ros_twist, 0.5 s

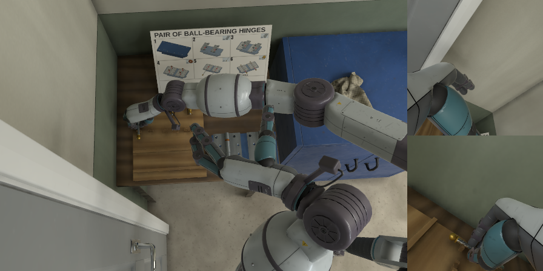R 974 -271 32, 20 8 -98, 91 36 21, 2, tips 21 46 153, 29 68 155, 6 68 154. L 615 -146 707, 43 -82 -37, -85 -51 14, 119, tips 21 14 152, 30 -130 154, 6 -130 154. Base. Camera 602 88 1385, 8 -27 -96, -96 -29 0

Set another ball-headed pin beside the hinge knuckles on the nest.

right_twist: {linear: {x: -0.046, y: 0.010, z: 0.102}, angular: {x: 0.01, y: -0.02, z: 0.00}}
right_gripper: {position: 0.000}
right_thumb: {thumb_x: 0.000, thumb_y: 0.000, thumb_z: 0.000}
right_index: {index_x: 0.000, index_y: 0.000, index_z: 0.000}
right_middle: {middle_x: 0.000, middle_y: 0.000, middle_z: 0.000}
left_twist: {linear: {x: 0.000, y: 0.000, z: 0.000}, angular: {x: 0.00, y: 0.00, z: 0.00}}
left_gripper: {position: 0.119}
left_thumb: {thumb_x: 0.000, thumb_y: 0.000, thumb_z: 0.000}
left_index: {index_x: 0.000, index_y: 0.000, index_z: 0.000}
left_middle: {middle_x: 0.000, middle_y: 0.000, middle_z: 0.000}
cmd_vel: {linear: {x: 0.000, y: 0.000}, angular: {z: 0.000}}
